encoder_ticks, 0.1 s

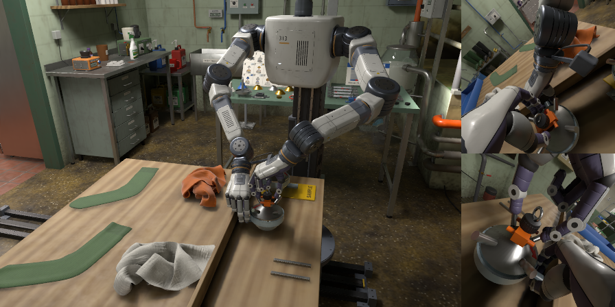R joints 71 -1 -119 49 -147 24 -97, 677 74 23, 14 11 -98, 91 37 18, 13, tips 15 32 124, 23 60 125, 7 60 125, -11 43 56, -22 42 51. L joints 65 29 -76 58 101 -56 -56, 654 140 116, -1 1 -100, -31 95 1, 40, tips 15 -19 125, 23 -74 126, 6 -74 126, -10 -41 62, -21 -40 57. Torso joints 798. Base. Camera 1494 517 662, -78 -47 -41, -51 86 -2
2850,2039,690,2604,374,2316,940,13,15,32,124,23,60,125,7,60,125,-11,43,56,-22,42,51,2792,2376,1184,2706,3193,1408,1416,40,15,-19,125,23,-74,126,6,-74,126,-10,-41,62,-21,-40,57,798,0,0,2048

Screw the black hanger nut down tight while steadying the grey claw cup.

2850,2039,689,2603,376,2314,938,0,15,48,119,22,50,122,6,55,123,-11,43,56,-21,41,52,2794,2437,1131,2846,3036,1547,1778,40,15,-20,125,23,-74,126,6,-74,126,-10,-40,63,-21,-40,59,798,0,0,2048
